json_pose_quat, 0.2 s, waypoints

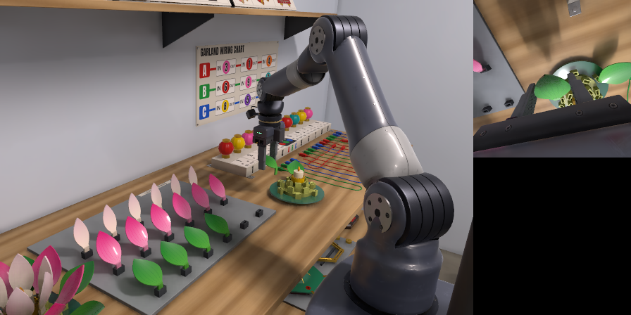R 510 -330 101, -2 0 -100, 0 -100 0, 55. Base. Camera -26 664 525, 51 -79 -34, -83 -56 4
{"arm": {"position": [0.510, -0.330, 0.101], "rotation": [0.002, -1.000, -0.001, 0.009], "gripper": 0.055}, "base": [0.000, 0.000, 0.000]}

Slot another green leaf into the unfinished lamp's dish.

{"arm": {"position": [0.517, -0.370, 0.086], "rotation": [0.000, -1.000, 0.002, 0.005], "gripper": 0.050}}
